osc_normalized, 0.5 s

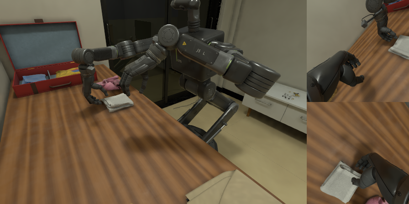R 610 -38 59, -65 0 -76, 76 0 -65, 37, tips 15 21 124, 21 73 125, 4 72 125, -12 73 122, -27 75 109. L 549 215 193, 9 -3 -100, -93 35 -10, 34, tips 15 -22 124, 21 -71 126, 4 -71 125, -13 -72 122, -28 -74 109. Base. Camera 793 726 471, -47 -73 -51, -84 54 0

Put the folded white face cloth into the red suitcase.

[0.080, 0.001, 0.103, 0.000, 0.000, 0.000, 0.24, 0.000, 0.000, 0.000, 0.000, 0.000, 0.000, 0.000, 0.000, 0.000, 0.000, 0.000, 0.000, 0.000, 0.000, 0.000, -0.001, 0.002, 0.000, 0.000, 0.000, 0.000, 0.29, 0.000, 0.000, 0.000, 0.000, 0.000, 0.000, 0.000, 0.000, 0.000, 0.000, 0.000, 0.000, 0.000, 0.000, 0.000, 0.000, 0.000, 0.000]
